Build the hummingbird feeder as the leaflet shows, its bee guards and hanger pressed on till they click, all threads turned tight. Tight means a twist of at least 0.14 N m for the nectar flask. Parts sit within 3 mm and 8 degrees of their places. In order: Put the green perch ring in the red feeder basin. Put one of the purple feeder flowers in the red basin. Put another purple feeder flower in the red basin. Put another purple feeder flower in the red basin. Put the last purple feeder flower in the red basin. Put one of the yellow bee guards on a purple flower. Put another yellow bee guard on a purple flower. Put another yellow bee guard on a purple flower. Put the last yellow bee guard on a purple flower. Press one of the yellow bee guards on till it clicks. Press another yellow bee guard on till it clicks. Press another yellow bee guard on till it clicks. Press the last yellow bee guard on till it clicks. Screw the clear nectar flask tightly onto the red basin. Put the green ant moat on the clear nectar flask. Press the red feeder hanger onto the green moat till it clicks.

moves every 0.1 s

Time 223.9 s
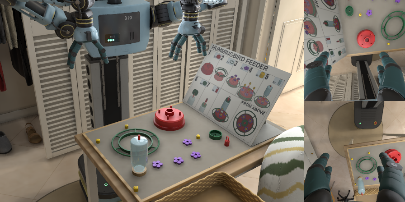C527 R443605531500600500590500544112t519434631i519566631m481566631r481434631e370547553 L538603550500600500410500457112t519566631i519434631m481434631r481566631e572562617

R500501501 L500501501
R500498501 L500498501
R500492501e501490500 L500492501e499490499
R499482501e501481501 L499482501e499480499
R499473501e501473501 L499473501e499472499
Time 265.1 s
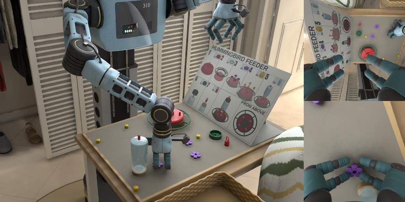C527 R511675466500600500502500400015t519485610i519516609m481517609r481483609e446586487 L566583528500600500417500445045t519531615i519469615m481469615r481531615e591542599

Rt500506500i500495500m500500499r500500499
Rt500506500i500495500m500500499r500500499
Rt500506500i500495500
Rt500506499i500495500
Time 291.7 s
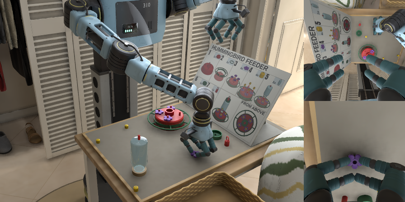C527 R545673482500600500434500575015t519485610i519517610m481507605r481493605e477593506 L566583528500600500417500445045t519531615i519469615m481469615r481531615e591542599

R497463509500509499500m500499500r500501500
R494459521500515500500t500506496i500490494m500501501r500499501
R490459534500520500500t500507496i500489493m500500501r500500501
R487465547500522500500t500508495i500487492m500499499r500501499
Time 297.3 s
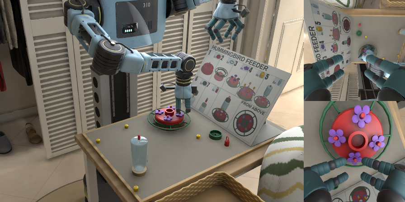C527 R534659534503600504505496600026t519478608i519520608m481520608r481480608e466588496 L566583528500600500417500445045t519531615i519469615m481469615r481531615e591542599

R452478490498502501500t500500501i500502502m500502502r500498502
R438488487498502502500m500503502r500497502
R429500485498502502500i500504502
R426509484498502502500
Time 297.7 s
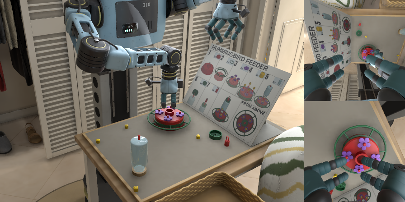C527 R517653531503600502506498600027t519478609i519521609m481521609r481479609e453585489 L566583528500600500417500445045t519531615i519469615m481469615r481531615e591542599

R426518484498503502500
R428524485498503502500
R434530487e442500494
R443532489500502502500
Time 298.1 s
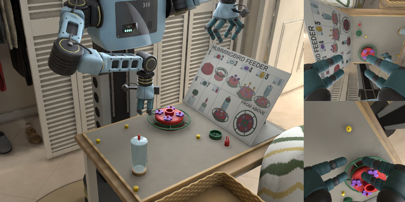C527 R495660526502600500509500600027t519478609i519522609m481522609r481478609e433585485 L566583528500600500417500445045t519531615i519469615m481469615r481531615e591542599

R457528492
R470522495500501501500
R482515497
hold
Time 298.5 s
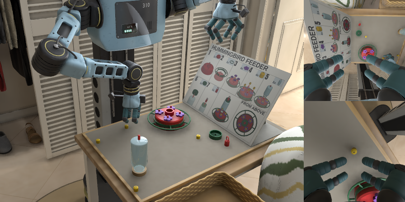C527 R484667525501600500511500599027t519478609i519522609m481522609r481478609e423586486 L566583528500600500417500445045t519531615i519469615m481469615r481531615e591542599

hold
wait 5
R500501501
hold
hold
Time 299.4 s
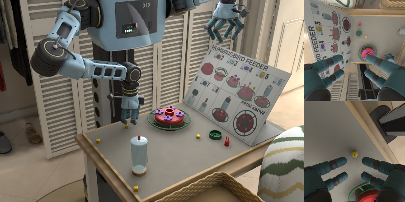C527 R483668524501600500511500599027t519478609i519522609m481522609r481478609e422587486 L566583528500600500417500445045t519531615i519469615m481469615r481531615e591542599

R500510502500501500500
R500518502
R500522502
R500520502
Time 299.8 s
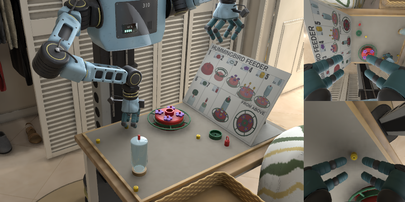C527 R483673525500600500511500599027t519478609i519522609m481522609r481478609e423589487 L566583528500600500417500445045t519531615i519469615m481469615r481531615e591542599

R500515501
R499510501
hold
R500503501500500500500
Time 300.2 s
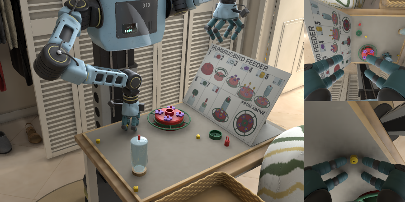C527 R483676525500600500511500599027t519478609i519522609m481522609r481478609e424591487 L566583528500600500417500445045t519531615i519469615m481469615r481531615e591542599

R500502501
hold
hold
Rt500505500i500495500m500495500r500505500
hold
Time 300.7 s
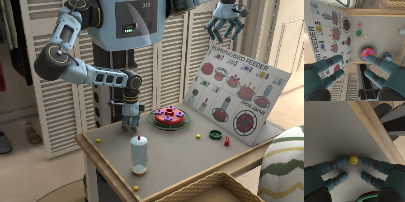C527 R483676525500600500512500599023t519481609i519520609m481520609r481480609e424591487 L566583528500600500417500445045t519531615i519469615m481469615r481531615e591542599

Rt500505500m500495500r500505500
Rt500505500i500495500m500495500r500505500
Rt500505500i500495500m500495500r500505500
Rt500505500i500495500m500495500r500505500
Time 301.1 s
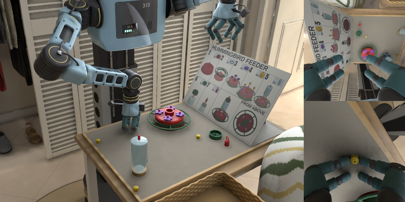C527 R483676525500600500511500599012t519487609i519515609m481514609r481486609e424591487 L566583528500600500417500445045t519531615i519469615m481469615r481531615e591542599

Rt500501500i500500501m500495500r500505500
Rt500502498i500497498m500498498r500502498
Rt500504496i500493494m500495495r500505495
Rt500507494i500488491m500492492r500508492
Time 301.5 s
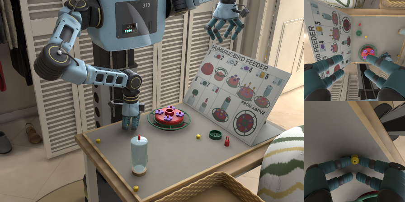C527 R483676525500600500512500599010t519488608i519514608m481509606r481491606e424591487 L566583528500600500417500445045t519531615i519469615m481469615r481531615e591542599

Rt500507495m500492494r500508494
Rt500507496i500489493r500506497
Rm500496499
Rt500505498i500492496m500499501r500500501
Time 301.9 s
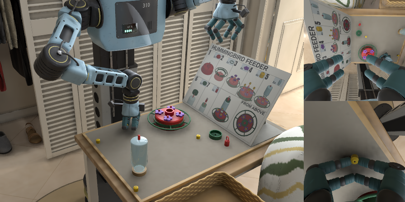C527 R483676525500600500512500599008t519488608i519513608m481506604r481494604e424591487 L566583528500600500417500445045t519531615i519469615m481469615r481531615e591542599

Rt500503499i500495498m500502502r500498502
hold
hold
R499491501
